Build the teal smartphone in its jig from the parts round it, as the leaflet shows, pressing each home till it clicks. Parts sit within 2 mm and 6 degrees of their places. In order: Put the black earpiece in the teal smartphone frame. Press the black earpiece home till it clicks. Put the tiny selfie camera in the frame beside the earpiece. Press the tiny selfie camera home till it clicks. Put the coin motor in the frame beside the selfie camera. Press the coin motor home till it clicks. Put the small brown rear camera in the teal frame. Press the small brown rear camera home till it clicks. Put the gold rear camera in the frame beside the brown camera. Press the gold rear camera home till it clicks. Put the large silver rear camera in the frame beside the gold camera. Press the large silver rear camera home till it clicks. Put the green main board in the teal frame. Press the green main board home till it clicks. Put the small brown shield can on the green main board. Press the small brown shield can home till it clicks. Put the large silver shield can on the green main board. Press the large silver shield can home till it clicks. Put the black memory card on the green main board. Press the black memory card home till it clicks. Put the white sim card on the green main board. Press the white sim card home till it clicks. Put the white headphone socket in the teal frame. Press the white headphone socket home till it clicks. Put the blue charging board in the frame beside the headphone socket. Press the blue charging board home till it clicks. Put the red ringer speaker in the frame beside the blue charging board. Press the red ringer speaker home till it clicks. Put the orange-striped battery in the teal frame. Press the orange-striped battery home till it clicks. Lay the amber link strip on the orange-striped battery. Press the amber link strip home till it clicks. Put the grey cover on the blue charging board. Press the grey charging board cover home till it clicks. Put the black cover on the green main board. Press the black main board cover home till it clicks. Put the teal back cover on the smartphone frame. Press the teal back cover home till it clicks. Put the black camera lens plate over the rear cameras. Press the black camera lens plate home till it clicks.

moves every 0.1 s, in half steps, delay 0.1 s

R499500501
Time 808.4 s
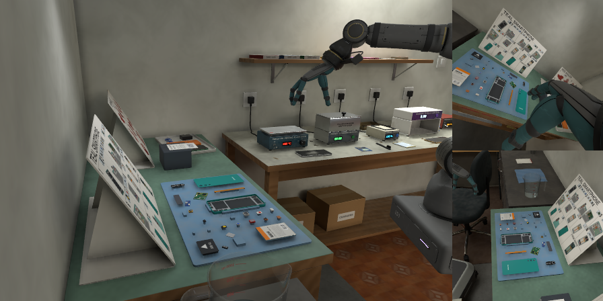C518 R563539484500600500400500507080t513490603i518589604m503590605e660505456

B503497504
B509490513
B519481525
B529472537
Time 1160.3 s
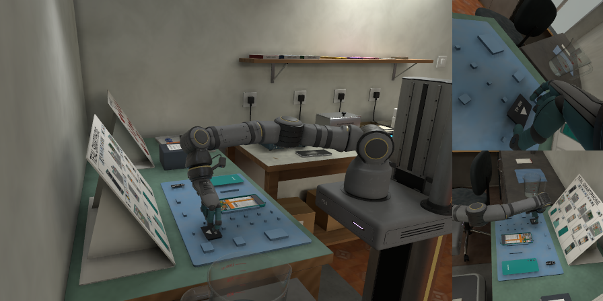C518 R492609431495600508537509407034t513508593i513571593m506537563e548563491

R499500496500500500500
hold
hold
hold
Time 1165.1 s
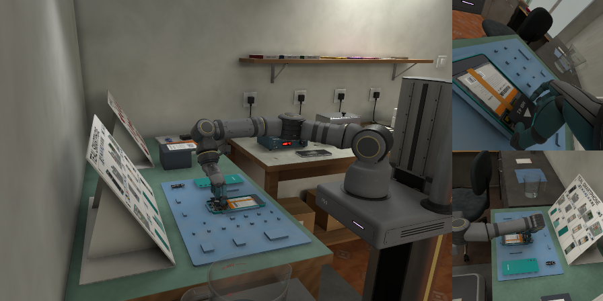C518 R497610468503600503531502405030t513510591i513569592m506537556e557565519

hold
hold
hold
R499504501501500499500
R499508501
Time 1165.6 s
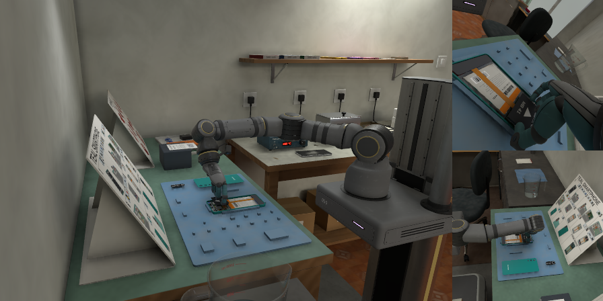C518 R497611469503600502531501405030t513510591i513569592m506537556e557566521

R499510501
R499510499
hold
hold
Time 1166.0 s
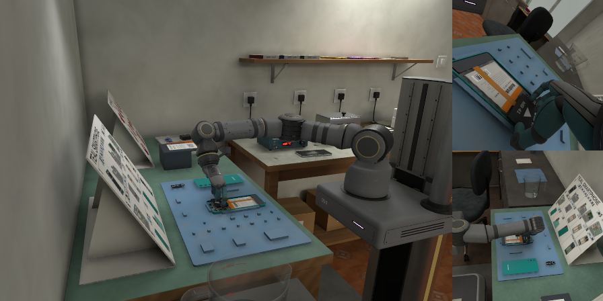C518 R497612469504600503531502405030t513510591i513569592m506537556e557566520

R500502500
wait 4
R501498499
hold
hold
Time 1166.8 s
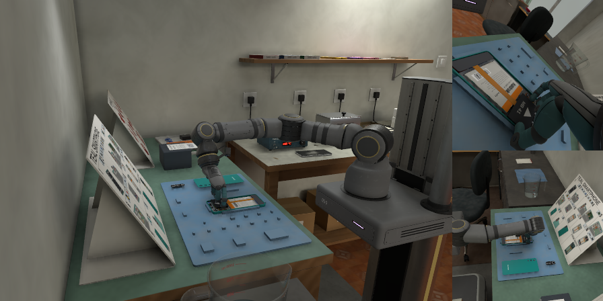C518 R497613469504600503531502405030t513510591i513569592m506537556e557566520

hold
Rt500501500i500498500
Rt501500500i500499500
Rt500499500i500501501
Rt500498500i500502503
Rt499497501i500503503
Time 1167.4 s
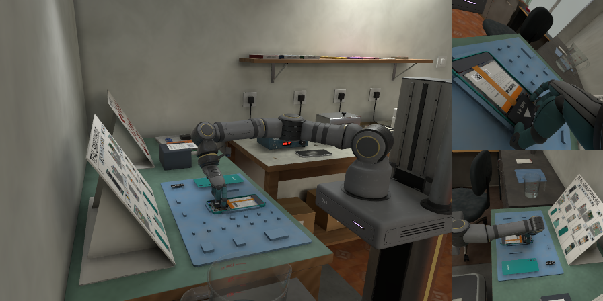C518 R497613469504600503531502405030t513510591i513569592m506537556e557566520

Ri500501501m500500503
R500496500i500500499m500500504
R500488500
R500484500499500501500m500500503
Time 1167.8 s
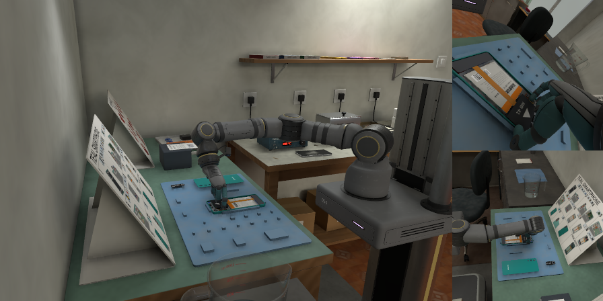C518 R497612469504600503531502405034t512507592i513571594m506537559e557566520

R500484500494500503500m500500502
R501490501493498504500m500500502
R501494501493498504500
R500496500494498503500
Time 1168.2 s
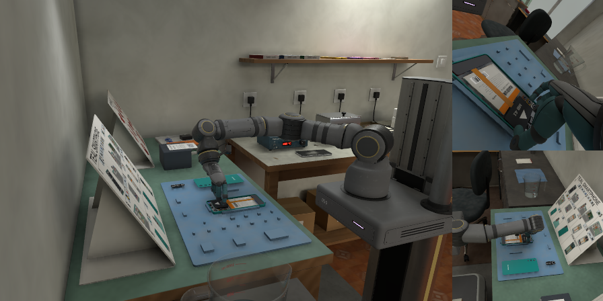C518 R497610469502600500531500405034t512507592i513571593m506537561e558565521

hold
R500498500
hold
hold
hold
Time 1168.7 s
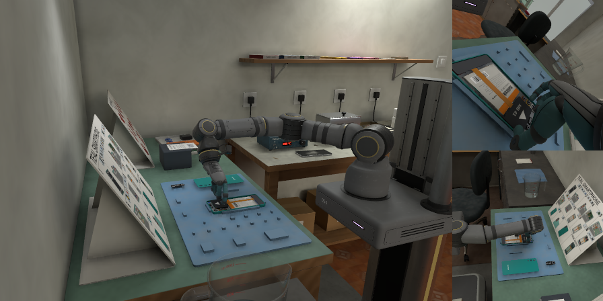C518 R497610469501600498532498405034t512507592i513571593m506537562e558566522

R500502500499502501500t501503499i500497498
R501504499t501509498i500492498
R501506499t502513498i501488499
R499506499i501490500
R499506499t500503500i500495500
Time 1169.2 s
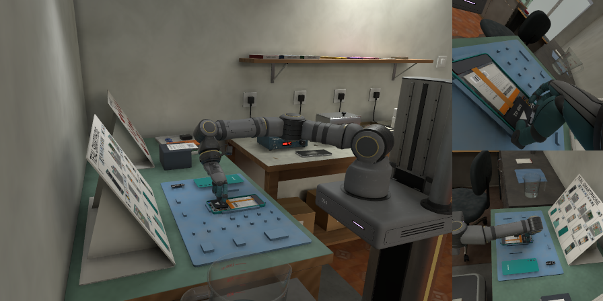C518 R498610469500600498531498405020t514516591i514562592m506537562e559566523

R500506500i501497500
R500506500i500499500
R500506500t500501500
R500506500t500501499i500498499e500508500
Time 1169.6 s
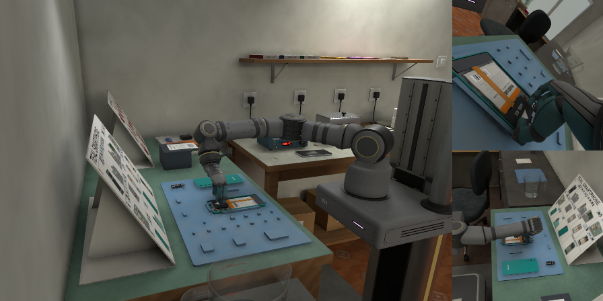C518 R497611469500600498531498405017t513518591i514558592m506537562e558567523

R500506500t501508498i501492497m500500499e501512501
R500506500t500501500i500499500m500500501
R500506500t501506498i501495498m500500499
R500506500t500499501i499504502m500500501
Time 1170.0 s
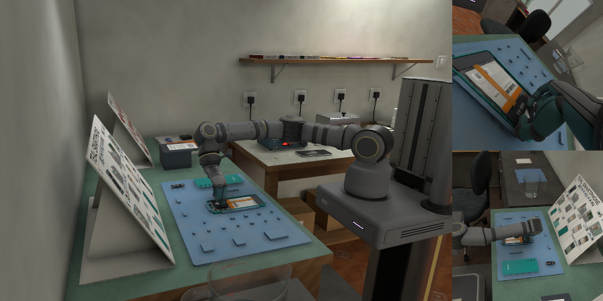C518 R497613469500600498531498405011t514522590i515554590m506537562e558568523

hold
R500502500500498500500
hold
Rt500498500i500502500
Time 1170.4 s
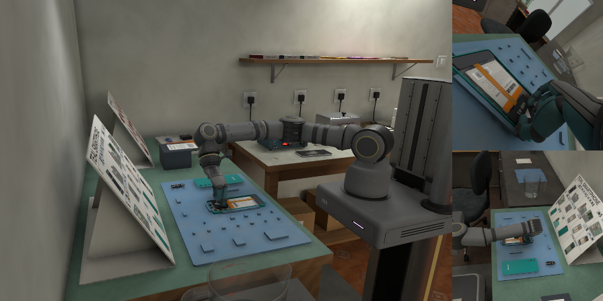C518 R497613469500600498532498405011t514522590i514556591m506537562e558568523

Ri499503500
hold
Rt500498501
hold
Ri500501501
R500502500
R500506500
R500512500
R500516500t500498501
R500520500
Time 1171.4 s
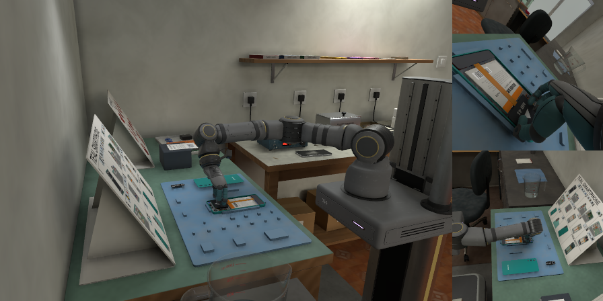C518 R498613468500600498532498405014t514521590i514558591m506537562e558568523

R499522501
R499522501t500502500i500498500
Rt501506499i501494499m500500497
Rt501510498i501490497
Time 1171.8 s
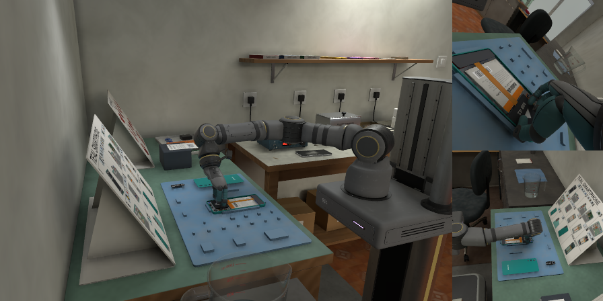C518 R497614468500600497532498405014t514521589i514558590m506537562e558569522

Rt502512497i502489496
Rt501510499i501493499m500500497
Rt501503501i500500501
Rt500493504i498510505m500499503
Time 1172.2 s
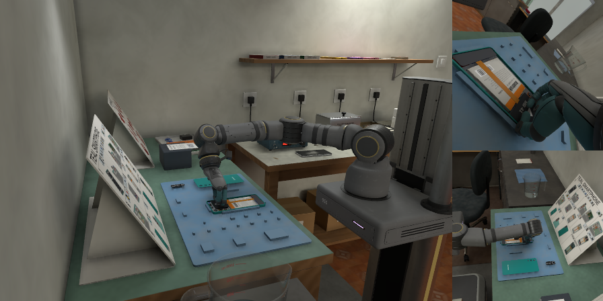C518 R497614469500600498532498405002t514528586i516548587m506537559e558569523

Rt501490505i498513505m500500505
Rt500488506i497514506
R500510500t501489506i498513506
R499480504t501489505i498512505
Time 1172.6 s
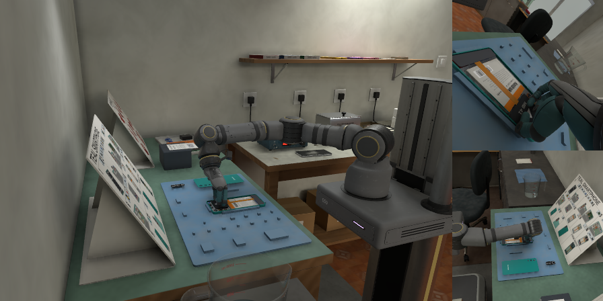C518 R498614468500600498532498405007t514526587i515554589m506536562e558569522

R497448506501500501500t501489505
R499446504t501491503i498509503
R500456500t500501500i500498500
R501482501t500505498i501494498
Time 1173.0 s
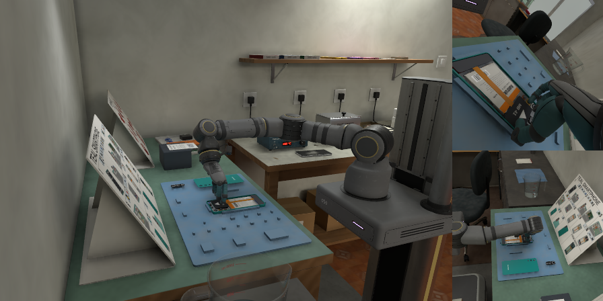C518 R497609469499600498532498405023t515515593i513565594m506537563e559566523

Rt499506498i501493498
hold
R500500500
hold
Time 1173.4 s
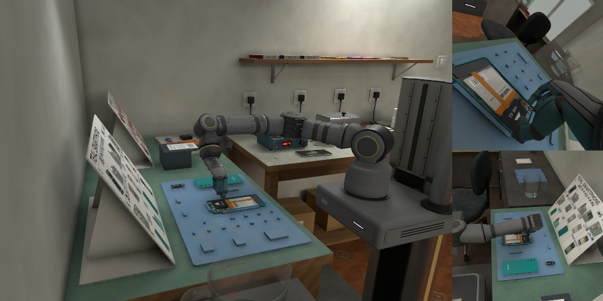C518 R497606469499600498532498405015t514520591i514559592m506537563e559565523

Rt500500501i500500501
Rt501495506i500507508m499500509
Rt500484513i501519513m498508526
Rt502473512i502524511m498532540
Rt500474507i504520505m499550533
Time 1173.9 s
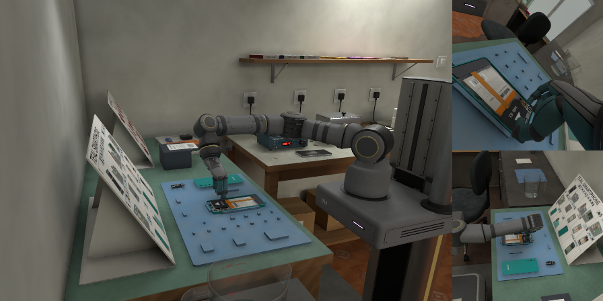C518 R497607469499600498532498405023t514516597i514566600m505537573e559565523

Rt498483500m500540517
Ri502506499m500525502
Rm500512499
hold
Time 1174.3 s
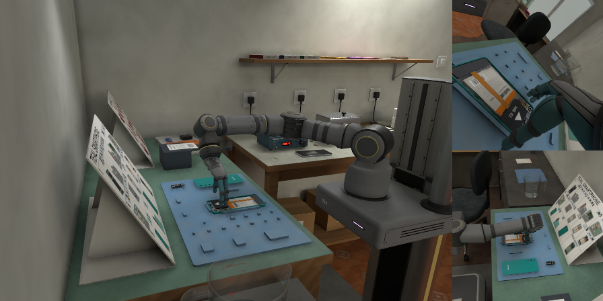C518 R497607469499600498532498405080t513491604i517587605m504583606e559565523

Rt500499500
R500496508m500499500
R500486531m500499500
R497480562t500501500
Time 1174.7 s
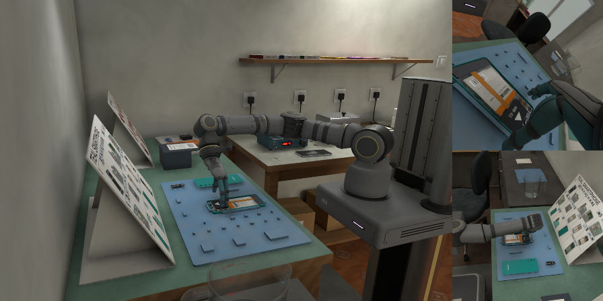C518 R497607469499600498532498405080t513489603i518589604m503590605e559565523

R496480598e514498523
R495488622501500499500e517498523
R495494636e514500520
R496500640e513498516
